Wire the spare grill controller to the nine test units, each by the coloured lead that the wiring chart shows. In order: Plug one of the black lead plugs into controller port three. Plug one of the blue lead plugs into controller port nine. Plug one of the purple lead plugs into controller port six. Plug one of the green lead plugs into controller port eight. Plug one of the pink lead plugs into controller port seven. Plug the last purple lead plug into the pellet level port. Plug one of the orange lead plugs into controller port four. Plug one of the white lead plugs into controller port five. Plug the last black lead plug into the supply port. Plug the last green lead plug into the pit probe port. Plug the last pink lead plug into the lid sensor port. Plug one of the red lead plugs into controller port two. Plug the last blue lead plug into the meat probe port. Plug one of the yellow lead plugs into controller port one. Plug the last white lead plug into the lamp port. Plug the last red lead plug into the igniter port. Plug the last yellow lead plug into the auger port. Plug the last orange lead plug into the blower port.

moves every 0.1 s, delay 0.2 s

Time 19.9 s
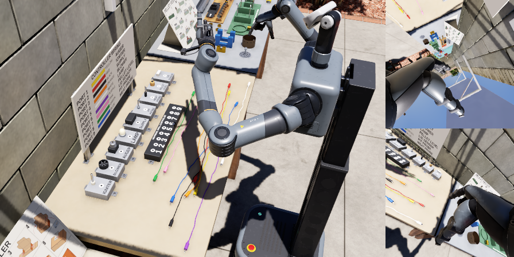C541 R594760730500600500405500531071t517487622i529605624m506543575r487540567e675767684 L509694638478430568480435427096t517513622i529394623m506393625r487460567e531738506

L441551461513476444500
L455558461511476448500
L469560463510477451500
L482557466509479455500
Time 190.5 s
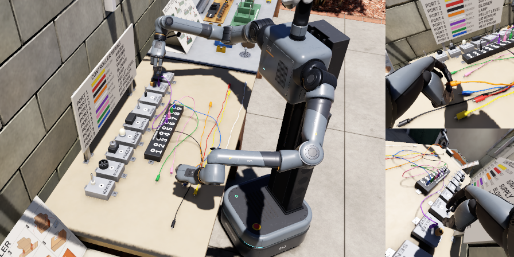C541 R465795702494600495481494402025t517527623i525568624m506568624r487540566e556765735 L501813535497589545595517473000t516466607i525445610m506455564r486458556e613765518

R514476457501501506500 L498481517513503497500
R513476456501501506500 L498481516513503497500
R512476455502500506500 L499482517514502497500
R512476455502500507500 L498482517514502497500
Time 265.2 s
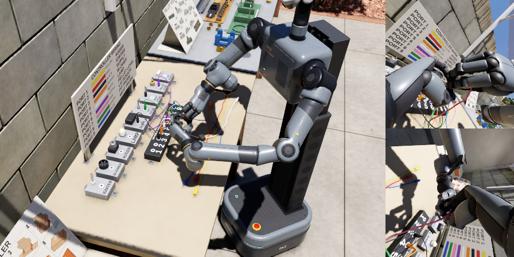C541 R501776584438577514479501402009t517533624i524558626m506558625r487540567e535780678 L498780589524496597595523477000t518466607i525444609m506455564r486458557e596774534

Rt500503499i500495498m500498499
Rt501510498i499493497m500495498r500500499
Rt502517495i499491496m500492497r500500497
Rt502521493i499489495m500490495
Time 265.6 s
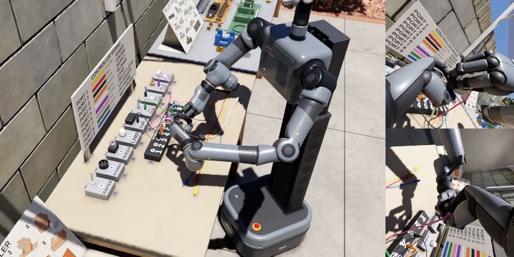C541 R501776584438577514479501402007t517531624i524553626m506556625r487540567e535780678 L498780589524496597595523477000t517466608i525444609m506455564r486458557e596775534

Rm500490495r500500497
Rr500500497
Rr500500497
Rt502520493r500500497
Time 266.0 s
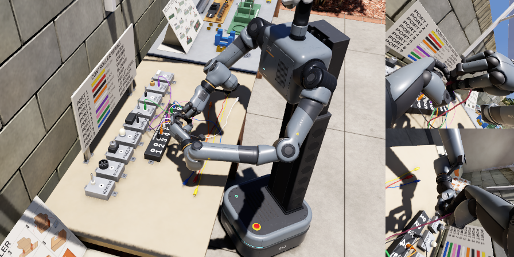C541 R501776584438577514479501402002t517533623i524549624m506554625r487540564e535780678 L498780589524496597595523477000t517467608i525445609m506455564r486458557e596775534

hold
Rm500490495r500501497 L500500499500500500500
hold
hold
Rt502518494i500494498m500492496
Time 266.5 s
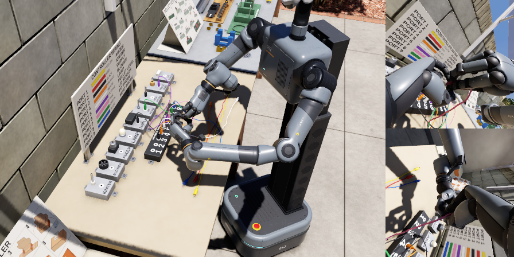C541 R501776584438578514479501402002t517533623i524549624m506554625r487541558e535780678 L498780589524496597595523478000t517467608i525445609m506455564r486458557e596775534

Rt501509497i500505501m500500498r500499503
Rt500498500i501513501m500508500r500500507
Rt500494500i501515501m500511500r500500507 L500499499
Rt500492500i501515499m500510500r500500506
Ri501512498m500505500
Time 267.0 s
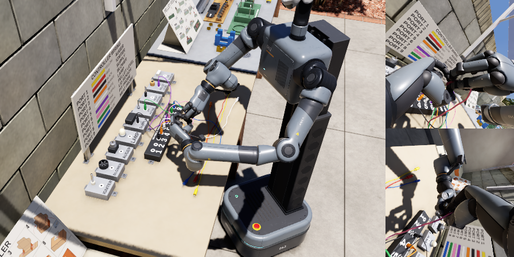C541 R501776584438577514478501402008t517533623i524556626m506560624r487541563e535780678 L498780589524496597595523478000t517467607i525445609m506455564r486458557e596775534

Rt500498500i500504499m500501500
Ri500499500
hold
hold
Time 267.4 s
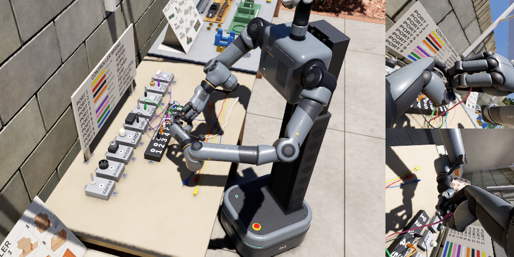C541 R501776584438577514478501402025t517527623i525569624m506567624r487541567e535780679 L498780589524496597595523478000t518467608i525445609m506455564r486458557e596775534

hold
R499499500
hold
hold
hold
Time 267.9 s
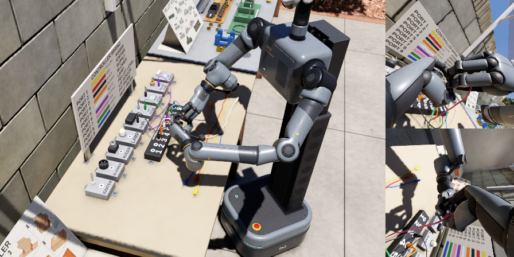C541 R501776584438577514479501402023t517527623i525566625m506566624r487541567e535780678 L498780589524496597595523478000t518467608i525445609m506455564r486458557e596775534

hold
R500499501t500504500i500495500m500495500 Lt502489495i499510493
hold
Rt500504500i500495500m500495500
Rt500504500i500495500m500495500
Ri500495500m500495500
Rt500503500i499494500m500495500
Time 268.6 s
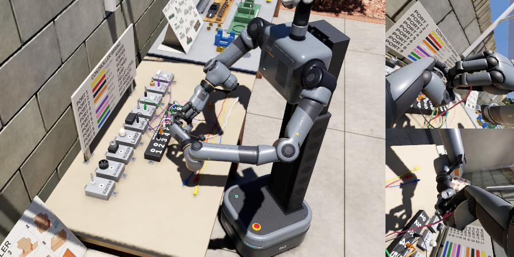C541 R501776584438577514479501402015t517531623i525562625m506562625r487541567e535780679 L498780589524496597595523478000t517466607i525445609m506455564r486458557e596775534

Rt500501500i499494500m500495500
Rt500499500i499493500m500495500
Rt500501500i500497499m500499500
Rt500510498i499494497m500496498r500500499
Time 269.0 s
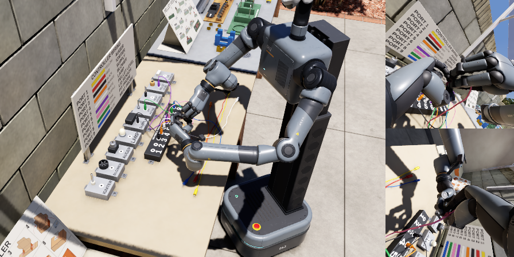C541 R501776584438577514479501402007t517533624i524557626m506556625r487541567e535780679 L498780589524496597595523478000t517466607i525445609m506455564r486458557e596775534

Rt501517495i499490496m500493496r500500497
Rt502519494i499489495m500491496
Rt501515496i499491497m500493497r500500497
Rr500500497
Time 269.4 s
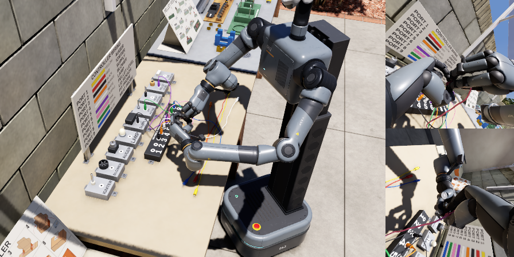C541 R501776584438577514479501402004t517534624i524554626m506554625r487541566e535780678 L498780589524496597595523478000t516466607i525445608m506455564r486458557e596775534

Ri499490496r500500497
Rt502515495m500492496r500500497
Rt502516495i499489496m500491496r500500497
Rt502517494i499488496
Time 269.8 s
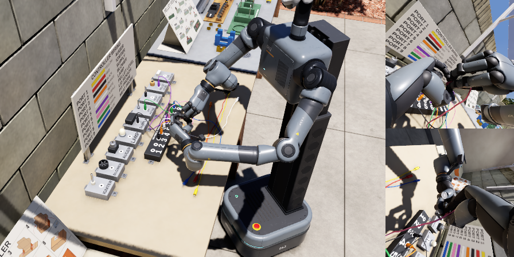C541 R501776584438577514479501402003t517535624i524555626m506554625r487541562e535780679 L498780589524496597595523478000t516466607i525445609m506455564r486458557e596775534

Rr500501497
Rt502518494m500491495
Rt502520493i499487495m500490495
Rr500501499
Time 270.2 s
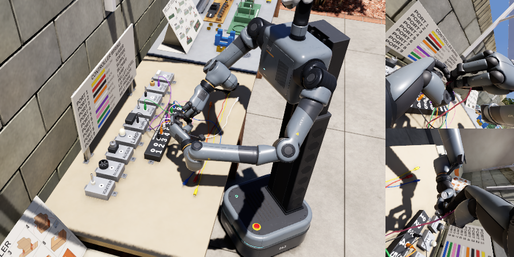C541 R501776584438577514479501402003t517535624i524555626m506554625r487541559e535780678 L498780589524496597595523478000t516466607i525445609m506455564r486458557e596775534

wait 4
L499500500t502495498i500505497
L498500501500501501500t501500500i500501500
Lt500501500i500499500
R500499500 L499500500499500500500t500501500i500498500
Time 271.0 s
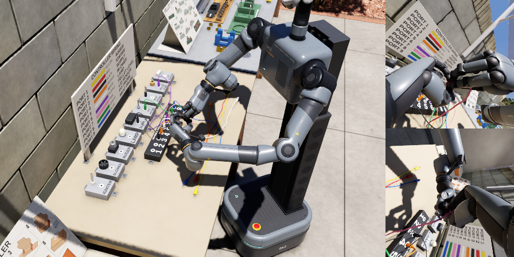C541 R501776584438577514478501402003t517535624i524554626m506554625r486542556e535780679 L497780589524496597595523477001t516467607i525444609m506455564r486458557e596775534

R502497499 L497503499t500501500i500498500
R504495499 L495505497t500502500i500497500
R504495499 L493506488t501506501i501493500m500501504r500501504
R503496499 L492505480t501505500m500500506r500501505
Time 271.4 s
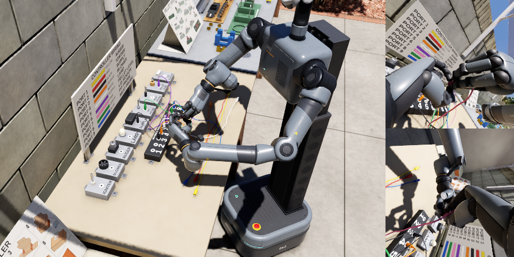C541 R501775584438577514478501402003t517535624i524554626m506554625r486542556e534780678 L496781589525497597594523477004t516469608i525442609m506455564r486458557e595774535

L492504478t501501500m500500506r500501505
L494503480m500500506r500501505
L497501488m500501505r500501505
hold
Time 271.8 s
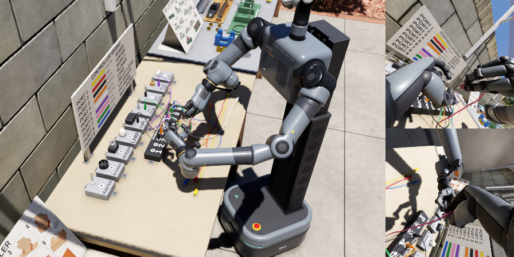C541 R502774584438577514479501402003t517535624i524554626m506554625r486542556e534780677 L493783581525497597594523477011t517473608i526436609m506455570r487459562e590772536

Lm500500502
L500500500
hold
R500500501
R499500505499502501500 L500500499498500500500
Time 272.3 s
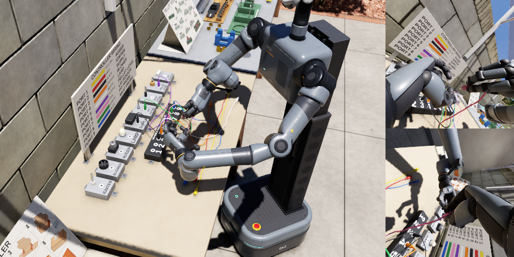C541 R502774584438577514479501402003t517535624i524554626m506554625r486542556e534780677 L493783579525497597594523477010t517472608i526435609m506456575r487460566e588771537

R498500512498506501500 L501501498495500501500
R496501521496510500500 L503501494492499501500
R494502528495514500500 L505502491490498500500e512494483
R493502533495516501500 L506503490488497500500e514492481
